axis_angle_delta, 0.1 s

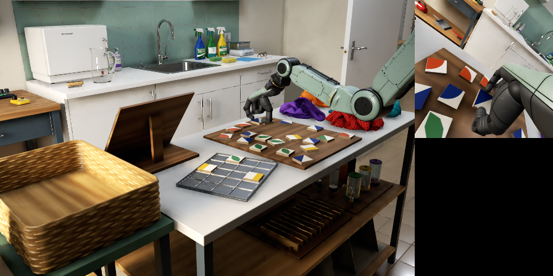R 751 107 53, 1 0 -100, 99 17 1, 25, tips 22 26 129, 23 86 130, 8 53 81, -14 49 73. Base. Camera -402 1029 488, 82 -48 -32, -51 -86 -2

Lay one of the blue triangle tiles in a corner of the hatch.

position: -2.7 4.5 0.5; rotation: -0.15 0.19 0.97 2.3; gripper: 1.0; thumb: 0.0 0.6 -0.2; index: 0.1 -0.6 -0.2; middle: 0.0 0.0 -0.3; ring: 0.0 0.1 -0.3
base: 0.0 0.0 0.0
